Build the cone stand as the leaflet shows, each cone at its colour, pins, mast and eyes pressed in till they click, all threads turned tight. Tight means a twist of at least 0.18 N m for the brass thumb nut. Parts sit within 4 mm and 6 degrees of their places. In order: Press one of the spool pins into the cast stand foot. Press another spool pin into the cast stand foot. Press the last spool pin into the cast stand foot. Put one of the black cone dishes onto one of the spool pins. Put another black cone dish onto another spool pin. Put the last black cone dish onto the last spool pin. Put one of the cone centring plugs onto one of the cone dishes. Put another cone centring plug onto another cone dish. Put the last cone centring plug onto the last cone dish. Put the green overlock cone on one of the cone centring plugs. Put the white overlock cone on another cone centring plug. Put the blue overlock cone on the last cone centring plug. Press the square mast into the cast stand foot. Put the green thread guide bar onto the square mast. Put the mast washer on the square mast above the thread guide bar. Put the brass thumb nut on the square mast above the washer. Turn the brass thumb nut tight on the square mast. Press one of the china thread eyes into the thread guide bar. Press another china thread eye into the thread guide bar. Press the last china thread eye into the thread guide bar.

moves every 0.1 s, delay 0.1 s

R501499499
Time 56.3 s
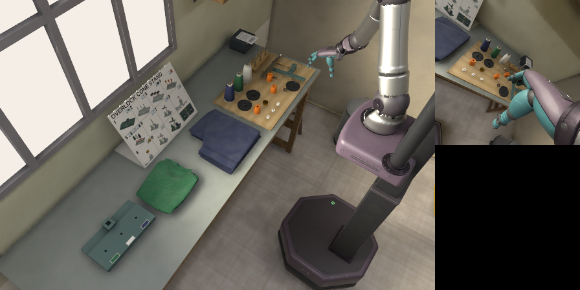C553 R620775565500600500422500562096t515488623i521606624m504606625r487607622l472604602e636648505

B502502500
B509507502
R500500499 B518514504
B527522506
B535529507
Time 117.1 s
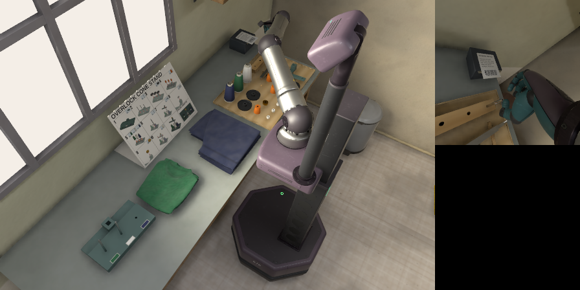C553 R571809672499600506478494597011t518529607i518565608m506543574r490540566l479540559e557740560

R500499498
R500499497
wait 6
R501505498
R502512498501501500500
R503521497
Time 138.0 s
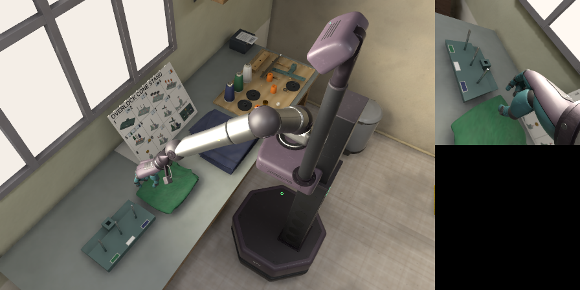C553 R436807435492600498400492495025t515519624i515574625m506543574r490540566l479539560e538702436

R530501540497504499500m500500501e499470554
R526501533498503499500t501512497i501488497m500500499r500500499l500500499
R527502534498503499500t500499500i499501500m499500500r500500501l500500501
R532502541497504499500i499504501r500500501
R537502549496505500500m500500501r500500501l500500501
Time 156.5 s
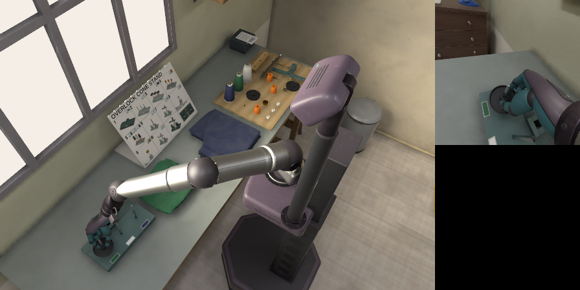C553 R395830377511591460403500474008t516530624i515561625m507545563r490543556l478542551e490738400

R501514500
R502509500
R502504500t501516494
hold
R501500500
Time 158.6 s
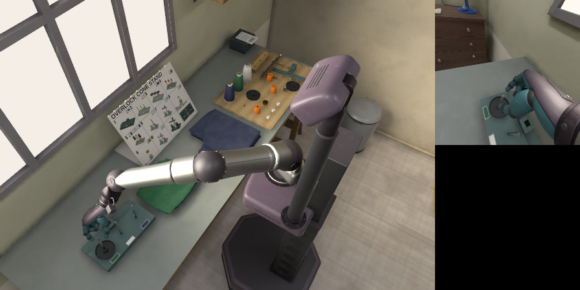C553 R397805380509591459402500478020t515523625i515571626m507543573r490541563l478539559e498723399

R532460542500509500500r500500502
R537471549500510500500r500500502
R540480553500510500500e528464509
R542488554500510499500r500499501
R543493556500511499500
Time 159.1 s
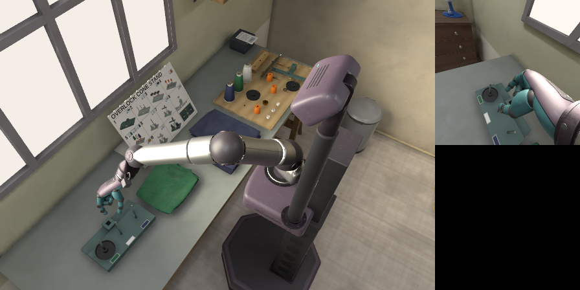C553 R411793400502591458400499493019t515523625i515571626m507543574r490541566l478539559e511705402

R543497556501512500500
R543500557501513500500
R543503556501513500500
R542505556500513499500e516484515
R542507555500514499500e513486514
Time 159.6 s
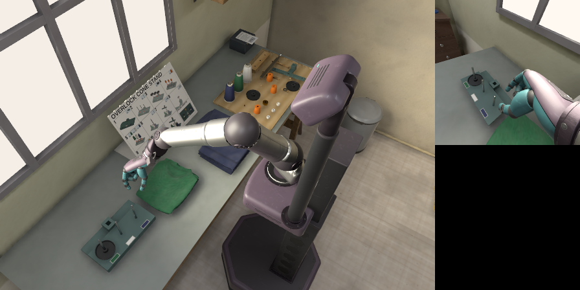C553 R429793424494591459401499512019t515523625i515571626m507543574r490540566l478539559e520694410

R542507555500514500500e511488513
R543507555500515500500e510489514
R543508556500515500500e508491514
R543508555500515499500e505493514
R542508555501515500500e503495515
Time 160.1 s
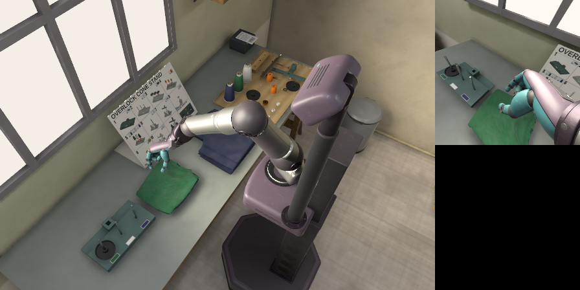C553 R448797450485591461407500536019t515523625i515571626m507543574r490540566l478539559e525690416

R542508555501515500500e500497514
R542508555501516500500e497499514
R542508555500516499500e493500515
R542508555500517499500e489502517
R543509555500516500500e486504518
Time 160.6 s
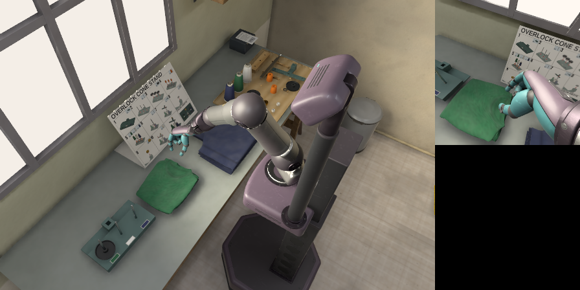C553 R465800474476591466418500557019t515523625i515571626m507543574r490540566l478539559e523689423

R543508555500517500500e484507520
R543508555500516500500e481509523
R542508555500517500500e480510526
R542508555501516500500e479512530
R542509554501516500500e479514533
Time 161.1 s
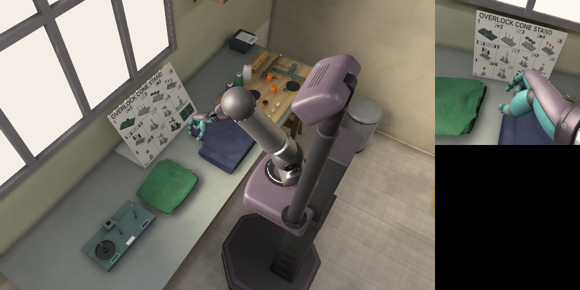C553 R482804498468591473434499575019t515523625i515571626m507543574r490540566l478539559e515693433

R542508554500516500500e480515536
R542508554500516500500e482516539
R542508555500516500500e484517542
R542508555500516499500e487518543
R542508554500516499500e490519544
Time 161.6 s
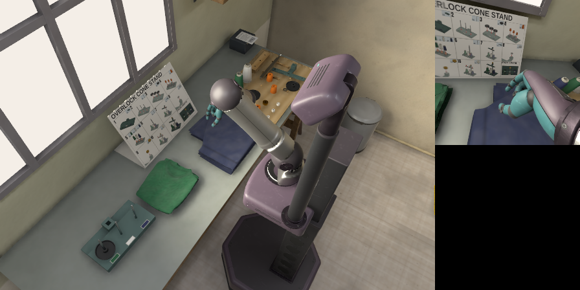C553 R498807519464591480452500588019t515523625i515571626m507543574r490540566l478539559e507700450

R542508554500515500500e493520545
R542508554501515500500e496521546
R542508554501515500500e499522545
R541508554501514500500e503522545
R541508554500514500500e506522544
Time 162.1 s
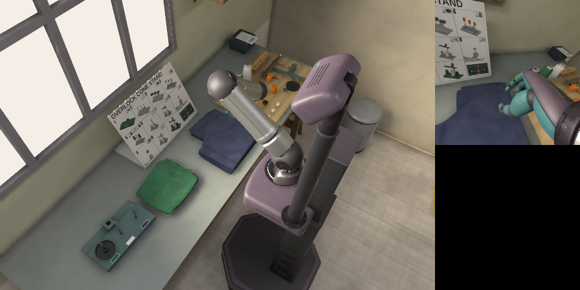C553 R515811543460591489472500596019t515523625i515571626m507543574r490540566l478539559e506709470

R541508554500513500500e509523544
R541508554500513500500e511523542
R542508554501512499500e513524541
R542508554501512499500e516524540
R541510553501511499500e518525539
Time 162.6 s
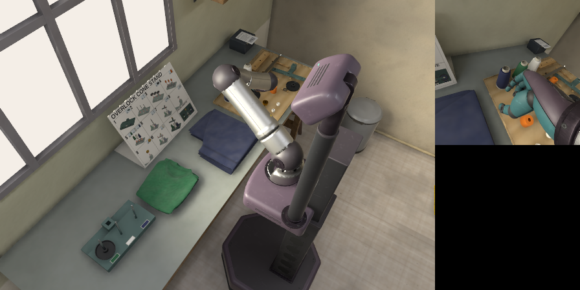C553 R533815567460591496490500600019t515523625i515571626m507543574r490540566l478539559e511719489

R540512553501511500500e520527539
R538518550501510500500e521530538
R535522546501509500500e521532535
R528528536501507500500
R520529526501506500500
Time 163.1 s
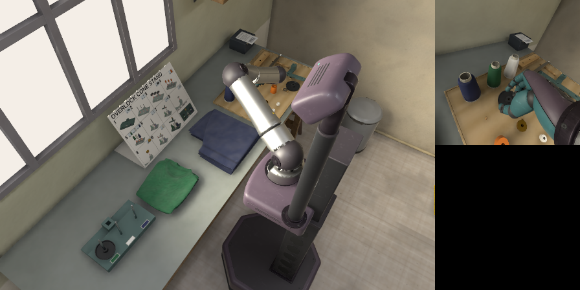C553 R549823588459591502504500600019t515523625i515571626m507543574r490540566l478539559e520732505

R511526514
R505520506500503500500
R501512501
hold
hold
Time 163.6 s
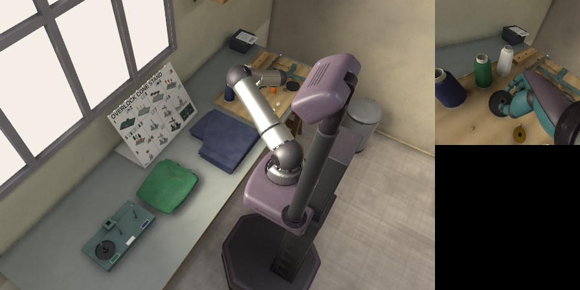C553 R551831593459591503508500600019t515523625i515571626m507543574r490540566l478539559e523738509

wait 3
R500499498
hold
R499499498
hold
hold
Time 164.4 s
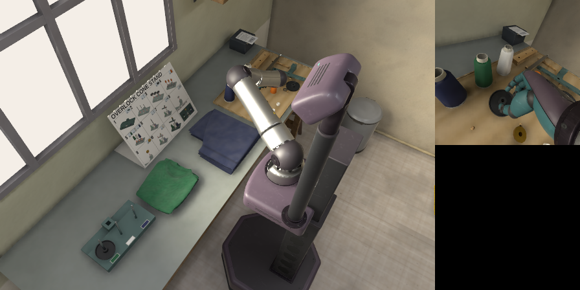C553 R551832592459591503508500600019t515523625i515571626m507543574r490540566l478539559e523738509

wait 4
R501503498501500500500
R501508498
R501515498501501501500
R501518498
R500516499
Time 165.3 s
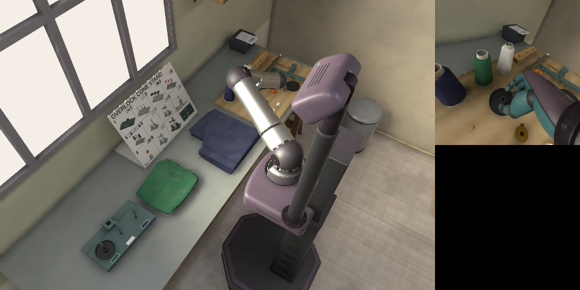C553 R551836592459591504509499600019t515523625i515571626m507543574r490540566l478539559e523740510

R500511499e499511503
R500506499
hold
hold
hold
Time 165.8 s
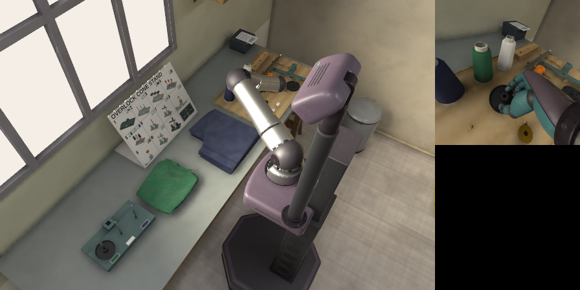C553 R551839592459591505509499600019t515523625i515571626m507543574r490540566l478539559e523743511

Rt500506500i500495500
R500499499
Rt500506500i500494500
Rt500506500i500494500
Rt500505500i500494500
Rt500501499i500498499
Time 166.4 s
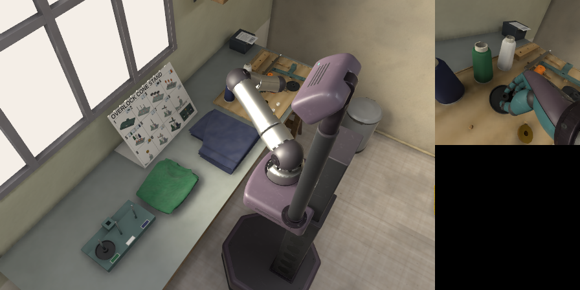C553 R551839592459591505509499600009t515530625i515564626m507543574r490540566l478539559e523743510

Rt500507498i501493498m500500499r500500499
Rt501513496i502488496m500500497r500500497l501500498
Rt501517495i502484495
Rm500500497r500500497l501501497
R500495499i503484495m500500497r500500497
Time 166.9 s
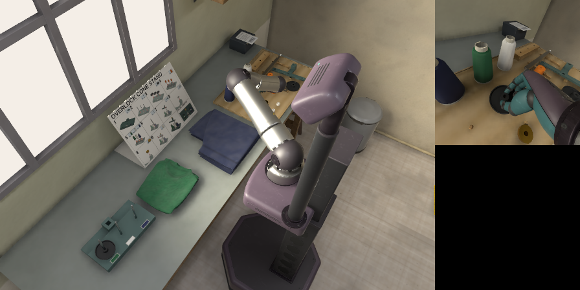C553 R551839592459591505509499600007t515531624i515562625m507544571r490540563l479539557e523743510

R500488499t502516495m500500497r500500497l501500497
R499477497500498500500m500500497r500500497l500500498
R497467494500497500500
R491459486500495500500m500500497r500501497l500500498
R483456476500493500500e487467477
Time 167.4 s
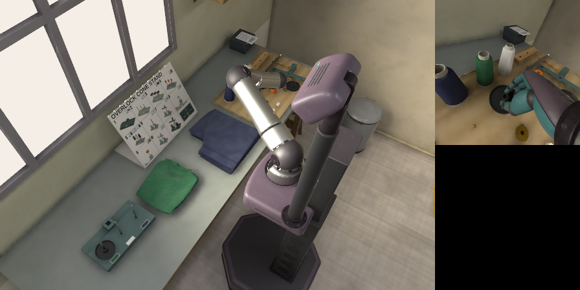C553 R550829591459591504506499600007t515531624i516562625m507544567r490540559l479540554e522736508

R475459465500491500500m500500497r500501498l500501498e482466471
R469466456500490500500e479467466
R465473451500489500500e481467464
R463480447499488500500m500501498r500501499l500501499e481470462
R461484446499487500500e483473462
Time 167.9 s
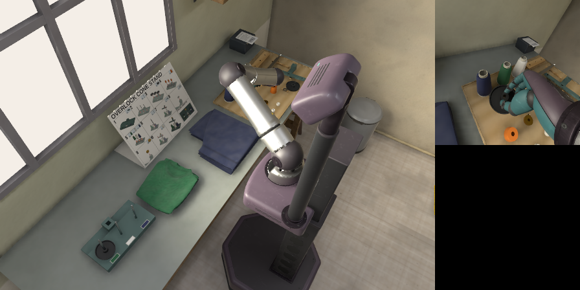C553 R535815570459591497490499599007t515531624i516562625m507545563r490541557l478541552e514721493

R461489445499486500500e484476462
R460492445500485501500r499501499e486478463
R461494445500485501500e488480463
R460494446500484501500e490481462
R460494445499484500500e492481461
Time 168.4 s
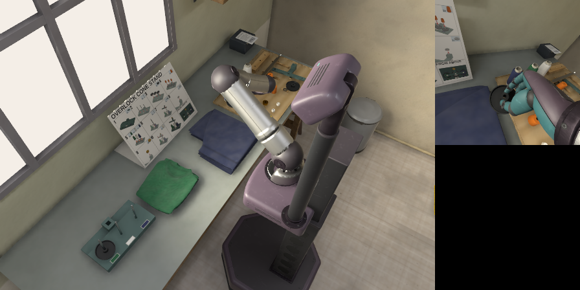C553 R520812549460591489471498596007t515531624i516562625m507545562r490542556l478541551e508712477

R461494446499483500500e494482461
R461495445499483500500e496482461
R461495446500483500500e498483461
R460495446500483500500e500483460
R460495446500482500500e502484460
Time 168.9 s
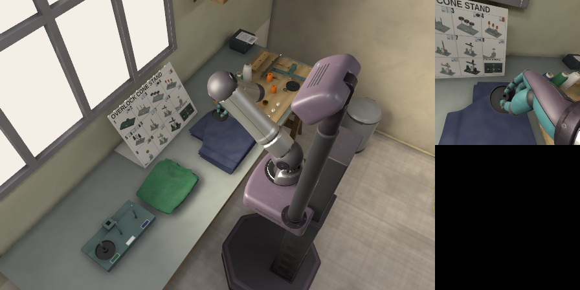C553 R501809523465591479446499584007t515531624i516562625m507545562r490542556l478541551e506704459

R460495445499482501500e505486461
R461495445499481501500e507486462
R461494446499482500500e508487463
R461494446500482500500e509487464
R460494446500482500500e510489466
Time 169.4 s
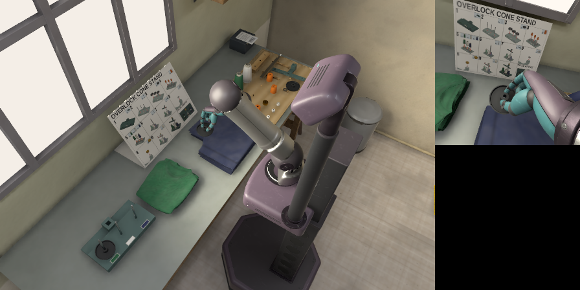C553 R483807499472591470425499567007t515531624i516562625m507545562r490542556l478541551e509698442

R460495446500481500500e511491468
R460494446499481500500e512492471
R461494446499482500500e511494473
R461494446500482501500t503516495r500501500e510495475
R461495445500482501500e508497477
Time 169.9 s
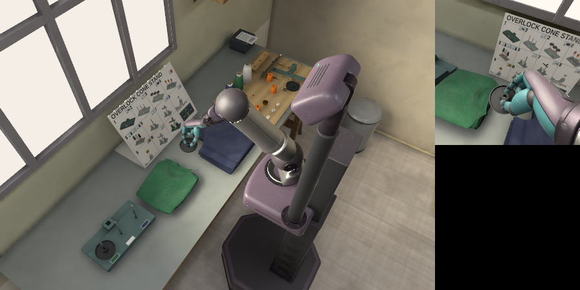C553 R466805475481591463410500544007t516531624i516562625m507545562r490543556l478541551e513694429

R460495445500482501500e506499479
R460494445500483500500e505500480
R460494446500483500500e503502481
R461494446500483500500e501504482
R461494446499484501500e498506483
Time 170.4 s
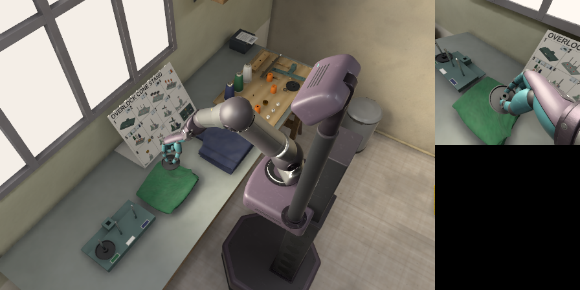C553 R449803452492591460402500519007t517531624i516562625m507545562r490543556l478541551e515695420

R461494446499484501500e496507483
R461494445499485500500e494509483
R461494445500485500500e492511483
R461494446500486500500
R461494446500487501500
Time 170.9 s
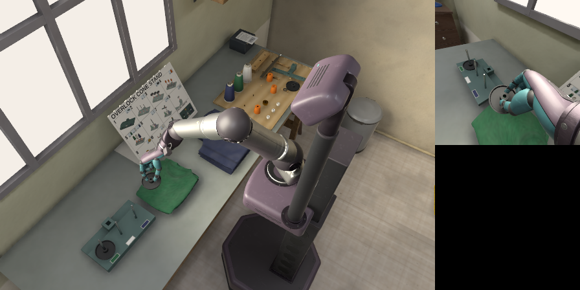C553 R432801428502591458400500497007t517531624i516562625m507545562r490543556l478541551e513699413

R461494446500487501500
R461495445500488501500
R461495445500489500500
R463497447499490500500e484525483
R465500451499491501500
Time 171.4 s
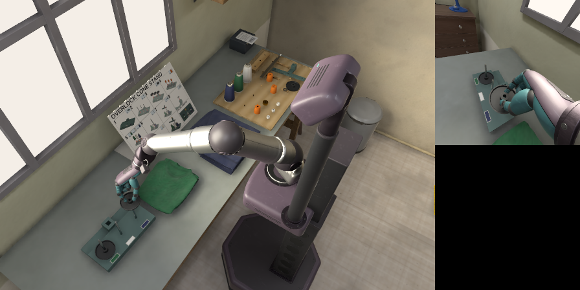C553 R416800407508591459402500481007t517531624i516562625m507545562r490543556l478541551e507706407

R472505459499493501500
R479509469500495501500
R487511480500497501500
R493510490
R497506496
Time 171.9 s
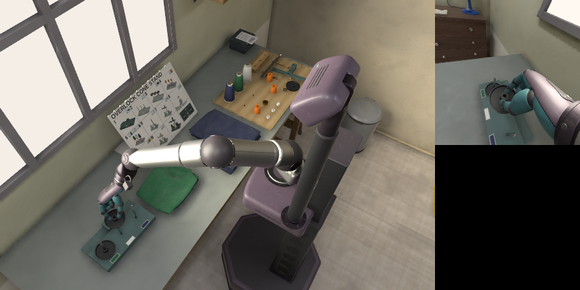C553 R407804394511591460404500473007t517531624i516562625m507545562r490543556l478541551e501715403

R500503499
Rt500516495
hold
hold
hold
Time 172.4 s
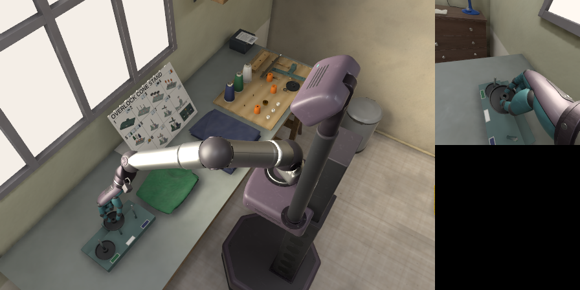C553 R407805393511591460404499473007t516531624i516563625m507545562r490543556l478541551e501716403

hold
R502498501500499500500
R503498502
hold
hold
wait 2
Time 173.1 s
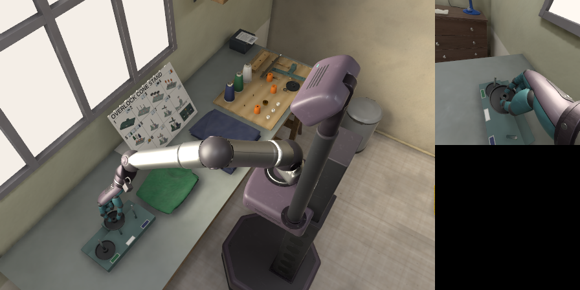C553 R407804394511591460404499472007t516531624i516563626m507545562r490543556l478541551e501716403

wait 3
R501500500
R501502501
R501504501
R501505502
R501505501501500501500
R501505501
R502505500
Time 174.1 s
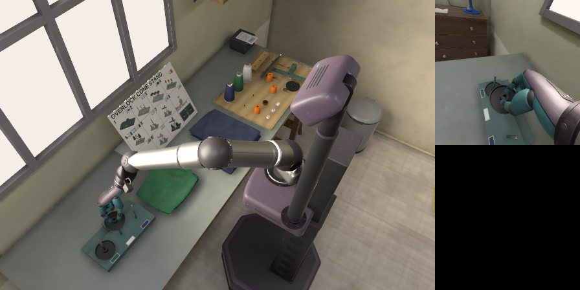C553 R407807394511591460404499472007t516531624i516563626m507545562r490543556l478541551e500717403

R502505500
R502505501
R501505501
R501504501
hold
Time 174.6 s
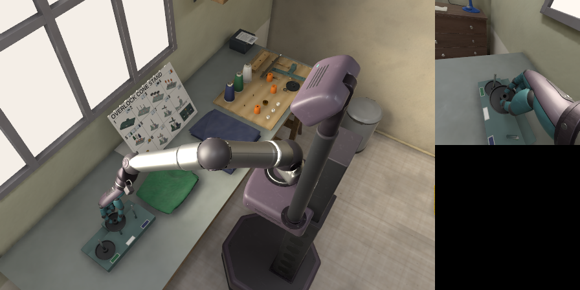C553 R407809394510591461404499472007t516531624i516563626m507545562r490543556l478541551e499718403

hold
hold
R502507500
R501516500
R501530500
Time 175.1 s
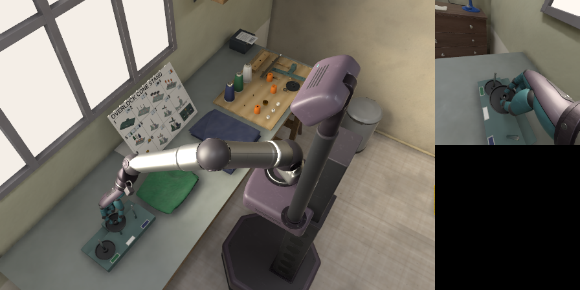C553 R407812394510591461404499472007t516531624i516563626m507545562r490543556l478541551e499719403

R501539500
R502543500
R502542500
R502534501
R502525501
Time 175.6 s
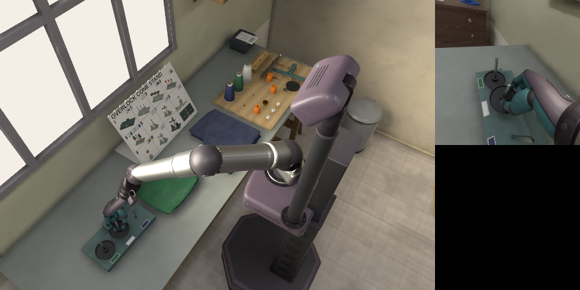C553 R407829394511591461404499472007t516531624i516563626m507545562r490543556l478541551e493728404

R501514500
R501508500t502516495
R501504500
hold
hold
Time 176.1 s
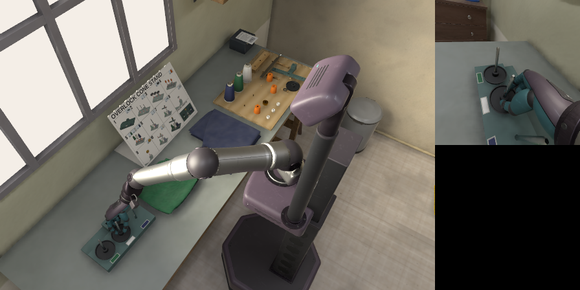C553 R407834394510591461404499472007t516531624i516562625m507545562r490543556l478541551e491731405

hold
Rt501512497i501488496
Rt500504499i500496499
R501498500t500499500i500501500
R501496500t500497500i500503500
R501490500t500495500i500505500
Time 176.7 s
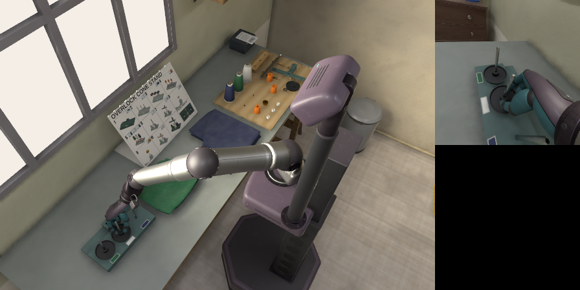C553 R407834394510591461404499472010t516530625i516564626m507545562r490543556l478541551e491731405

R502481500t500492500i500508500m500499505r500498503l500499501
R502469500t500495500i500505500m500499506r500497504l501498505
R502458501m499500506r500500505l500499504e513479496
R501450501t499500500m499500506r500500503l500499503e516475495
R501446500m500500506r500500502l500500502e518474496
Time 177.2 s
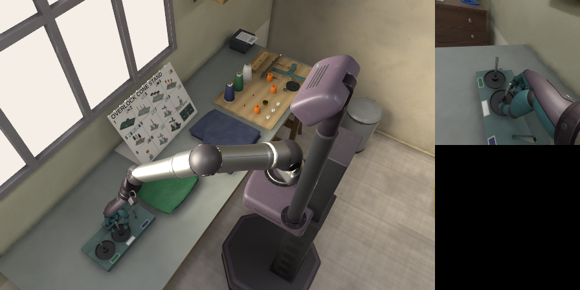C553 R407823394510591461404499473020t516523625i516571626m506544569r490541561l478540555e496723404

R501449500m500500502r500500502e516476498
R503457502499501500500m500500502r500500502l501500502
R508467507499502500500r500500502
R515475516500503500500r500500502l501500502
R526483526500505500500m500500501r500500502
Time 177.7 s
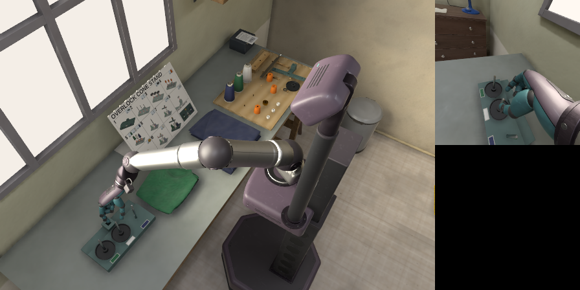C553 R409803396509591460403499475019t515523625i516571626m506544574r490541564l479539558e502713404

R535490536500506500500
R542496544500508500500r500499501l500500501
R546500549500509500500r500499501
R549502550500511499500e519478513
R550503551500512499500e518480513
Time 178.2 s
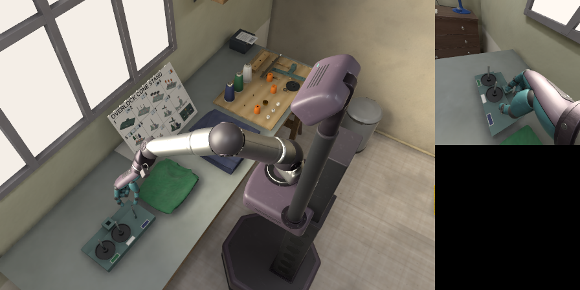C553 R423801412505591459401498485019t515523625i516571626m506543574r490540566l479539560e511701409

R550504551500512499500e517482513
R549504552500512500500e515483515
R549504552500513500500e514485515
R549504551500514500500e513486515
R550504551500515499500e511488516
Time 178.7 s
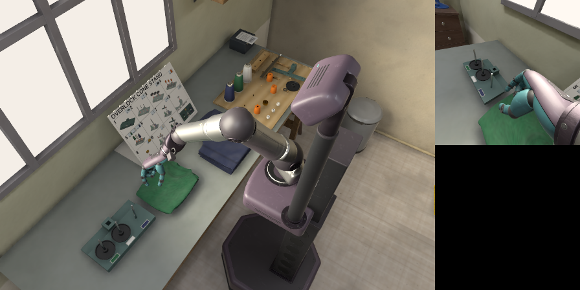C553 R444803434497591459400498504019t515523625i516571626m506543574r490540566l479539560e518694416

R550504550500515499500e509490516
R549504551500515499500e506492517
R549504551501516500500e503494517
R549504551501516500500e500496519
R550504550500517500500e498497520
